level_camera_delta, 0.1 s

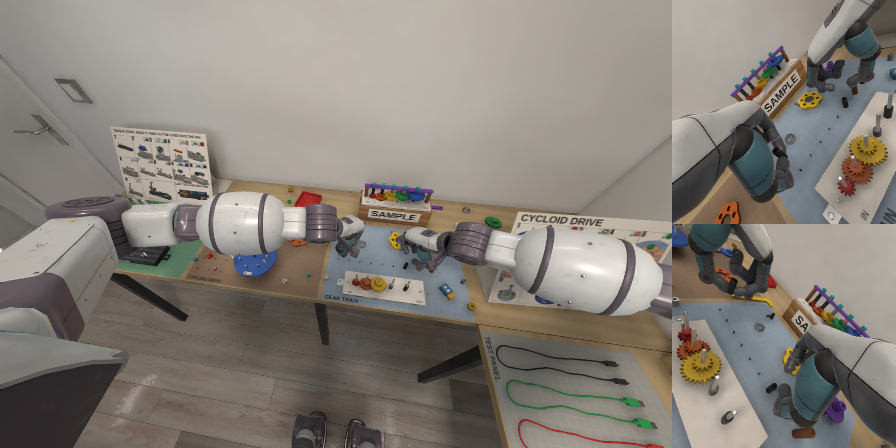R 249 646 397, 0 100 0, -37 1 93, 10, tips 24 37 133, 26 80 135, 9 54 93. L 47 621 421, 0 100 0, -57 1 -82, 1, tips 24 -41 133, 27 -68 136, 9 -56 79. Base. Head 9 50. Camera 710, 0 76 65, 100 0 0

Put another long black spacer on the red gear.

R500500500t500500500i500500500m500500500 L505493476502486499499t501493497i501507497m500500500 B500500500
